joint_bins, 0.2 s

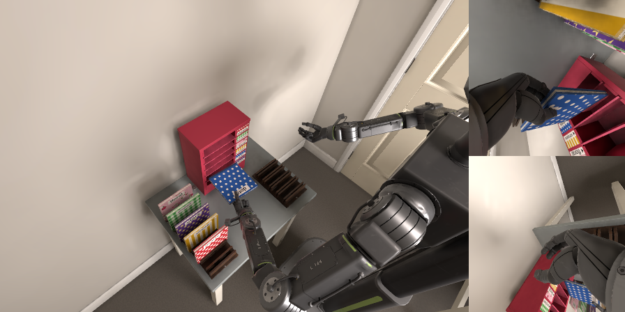R joints 26 57 -65 112 -12 -31 -112, 525 -179 232, 89 42 14, 15 0 -99, 29, tips 13 18 105, 20 61 106, 5 60 105, -8 33 55, -18 32 50. L joints 10 52 -52 90 -43 -3 -85, 505 243 123, 88 -46 11, -6 11 99, 6, tips 13 -27 104, 23 -45 104, 7 -47 105, -8 -34 48, -17 -32 45. Torso joints 854. Base. Camera 147 619 1076, 43 -42 -80, -67 -75 4

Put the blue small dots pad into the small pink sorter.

128 128 128 128 128 128 128 93 128 128 128 128 128 128 128 128 128 128 128 128 128 128 128 133 126 127 122 129 132 129 0 128 128 128 128 128 128 128 128 128 128 128 128 128 128 128 128 128 128 128
